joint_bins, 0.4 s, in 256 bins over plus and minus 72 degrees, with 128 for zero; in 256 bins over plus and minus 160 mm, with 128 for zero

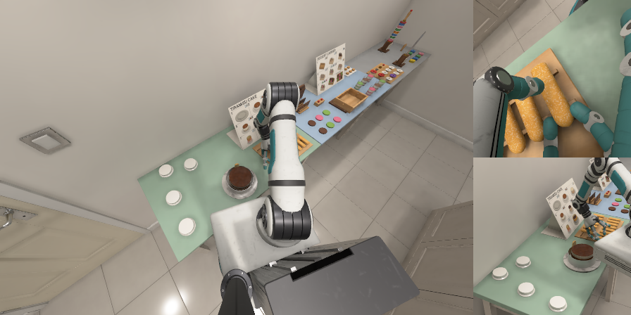R joints 18 60 90 -25 66 -19, 441 -227 42, -61 -21 -77, 72 25 -64, 42, tips 0 -28 144, 101 -33 139, 19 23 145, -19 23 145, -102 -33 138. Torso joints 756. Base. Camera 10 164 888, 51 -17 -84, -31 -95 0

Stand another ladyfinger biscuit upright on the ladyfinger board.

132 107 148 133 111 133 62 128 128 128 124 129 130 128 128 128 128 128 128 131 129 130 128 128 128 128
